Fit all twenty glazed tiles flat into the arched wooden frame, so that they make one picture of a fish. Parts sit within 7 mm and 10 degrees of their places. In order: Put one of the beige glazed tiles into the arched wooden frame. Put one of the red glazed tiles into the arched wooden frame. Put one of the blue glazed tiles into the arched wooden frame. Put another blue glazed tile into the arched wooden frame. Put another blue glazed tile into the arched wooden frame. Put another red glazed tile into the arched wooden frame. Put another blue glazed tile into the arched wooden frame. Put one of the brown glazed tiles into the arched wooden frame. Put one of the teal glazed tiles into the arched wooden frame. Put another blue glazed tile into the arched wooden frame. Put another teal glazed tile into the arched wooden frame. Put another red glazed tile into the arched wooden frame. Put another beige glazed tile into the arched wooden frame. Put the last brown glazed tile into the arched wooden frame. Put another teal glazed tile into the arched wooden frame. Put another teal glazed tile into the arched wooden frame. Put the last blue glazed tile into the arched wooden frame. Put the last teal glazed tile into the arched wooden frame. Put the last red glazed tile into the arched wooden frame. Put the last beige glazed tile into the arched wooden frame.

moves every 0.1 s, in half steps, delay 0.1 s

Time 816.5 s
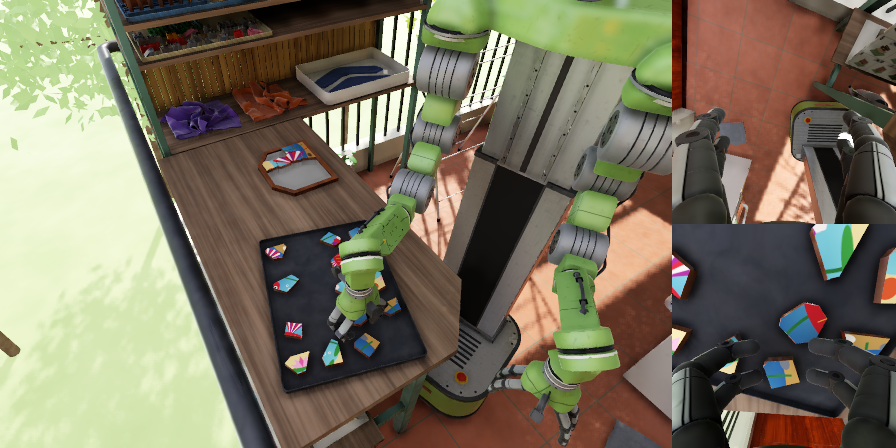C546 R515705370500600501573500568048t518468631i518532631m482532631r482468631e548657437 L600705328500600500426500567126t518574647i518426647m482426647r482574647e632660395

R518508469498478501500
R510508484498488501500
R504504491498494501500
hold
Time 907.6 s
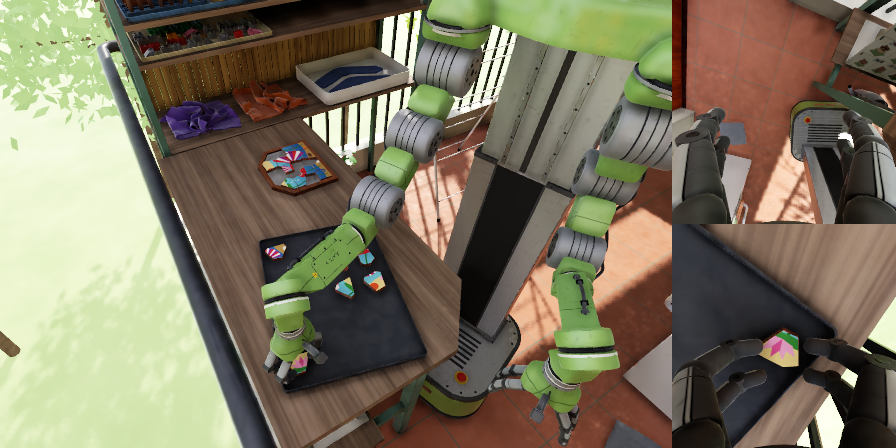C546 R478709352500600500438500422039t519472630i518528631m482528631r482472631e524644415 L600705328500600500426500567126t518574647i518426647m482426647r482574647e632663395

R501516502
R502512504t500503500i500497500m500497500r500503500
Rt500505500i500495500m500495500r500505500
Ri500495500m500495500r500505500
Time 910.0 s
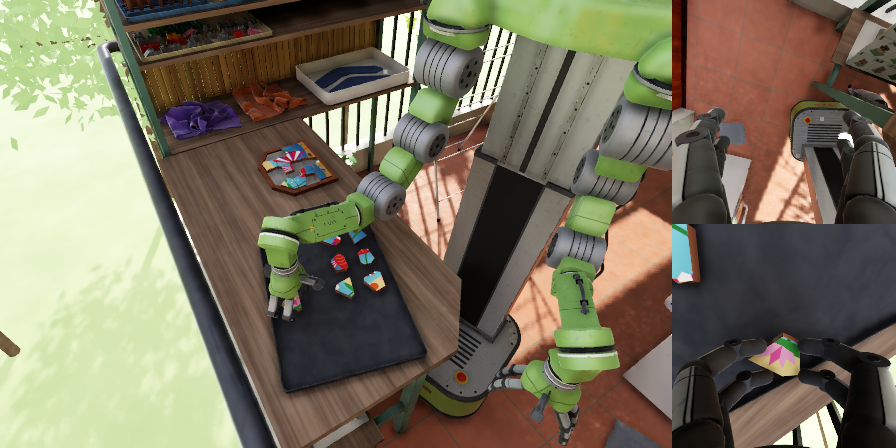C546 R471704393500600499477499403030t519476631i518522631m482523630r482480631e529660441 L600705328500600500426500567126t518574647i518426647m482426647r482574647e632663395

R481502631502460499500
R480500633502458499500
R479500632503458501500
R479500632503458501500
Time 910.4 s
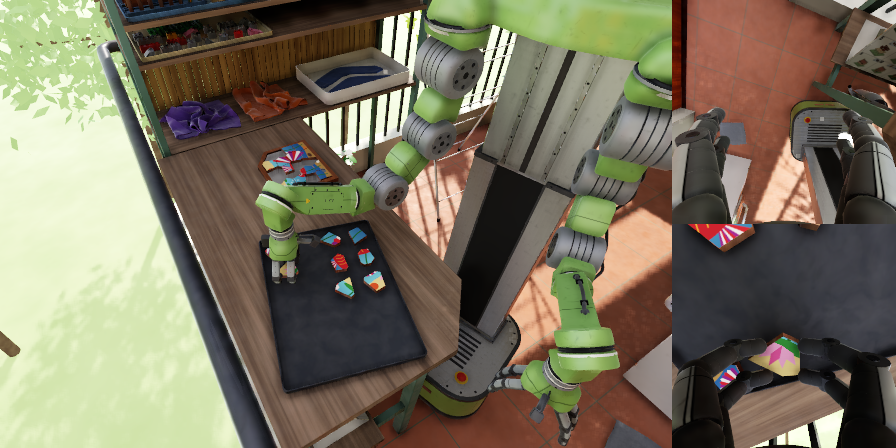C546 R467704419500600499505499400030t519476631i518522631m482523630r482480631e533663453 L600705328500600500426500567126t518574647i518426647m482426647r482574647e632663395

R479500632502460499500
R480500633502460499500
R480500633503458501500
R479502632503458501500
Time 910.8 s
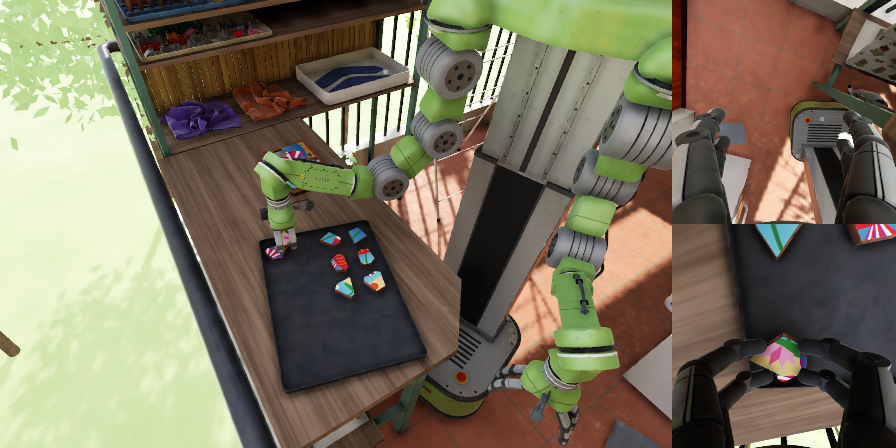C546 R462704445500600499533499406030t519476631i518522631m482523630r482480631e534663462 L600705328500600500426500567126t518574647i518426647m482426647r482574647e632663395

R479500632503458501500
R479500632503458501500
R480500633503460501500
R482500632500460500500
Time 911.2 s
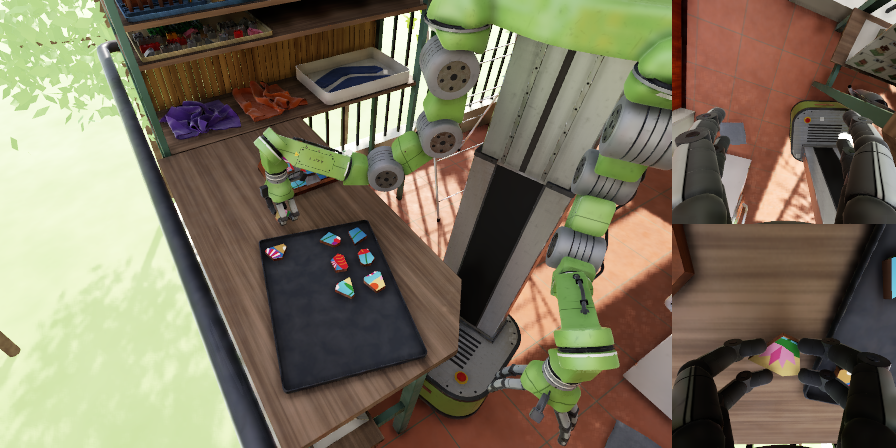C546 R457705472500600499559499419030t519476631i518522631m482523630r482480631e532661469 L600705328500600500426500567126t518574647i518426647m482426647r482574647e632663395

R481498631501460502500
R482498628503460501500
R481500622503462501500
R483502612503464501500
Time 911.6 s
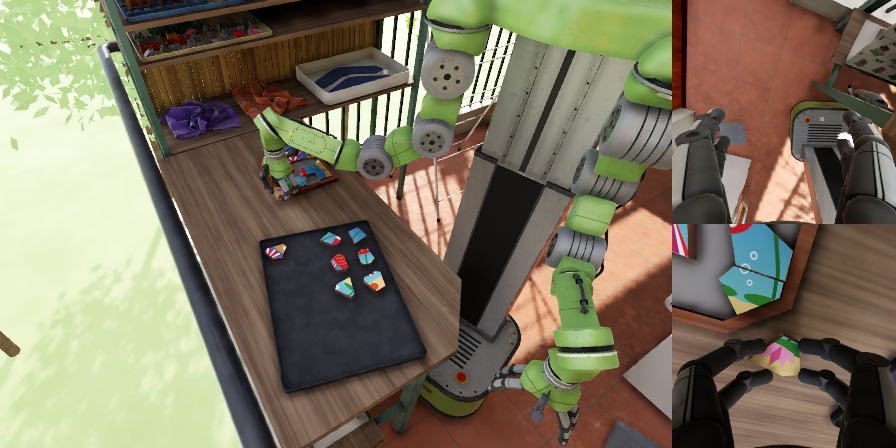C546 R454705495501600499577499436030t519476631i518522631m482523630r482480631e528658476 L600705328500600500426500567126t518574647i518426647m482426647r482574647e632663395

R487504594503470501500
R491506574503476501500
R493508553501484502500
R497508538501490502500
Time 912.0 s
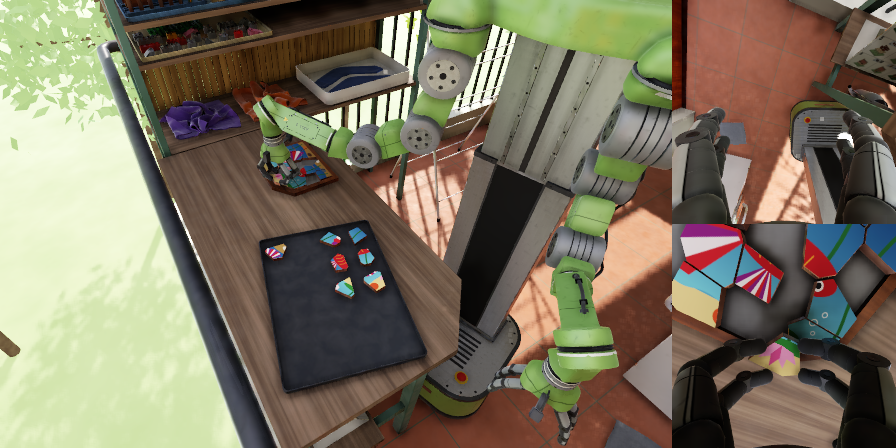C546 R451707512501600499588499453030t519476631i518522631m482523630r482480631e522654484 L600705328500600500426500567126t518574647i518426647m482426647r482574647e632663394

R499506521501494502500
R500502509
R502500504
hold
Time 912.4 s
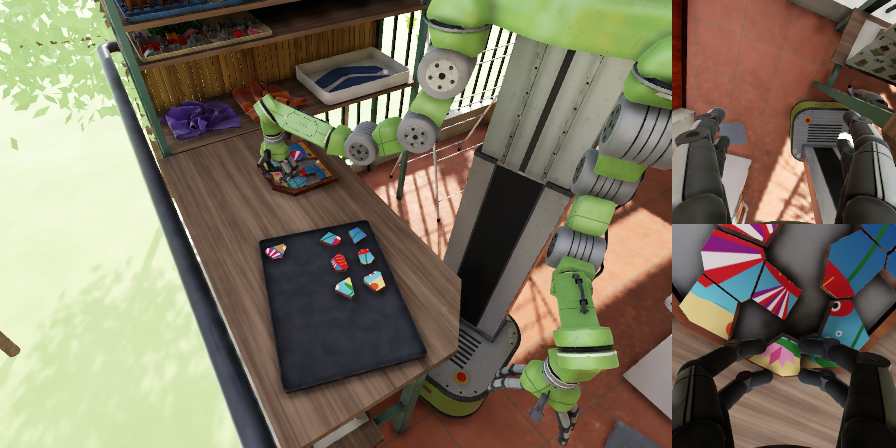C546 R450708516500600500590500456030t519476631i518522631m482523630r482480631e520653486 L600705328500600500426500567126t518574647i518426647m482426647r482574647e632663394

hold
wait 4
R505496497
hold
R504498498
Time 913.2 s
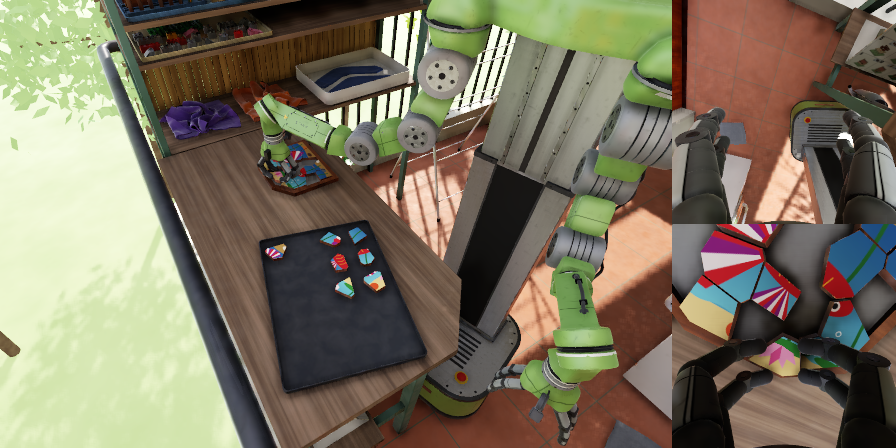C546 R450708516500600500590500456030t519476631i518522631m482523630r482480631e521654486 L600705328500600500426500567126t518574647i518426647m482426647r482574647e632663394

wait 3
R502496499
hold
R502500499
R502504499
R502508499
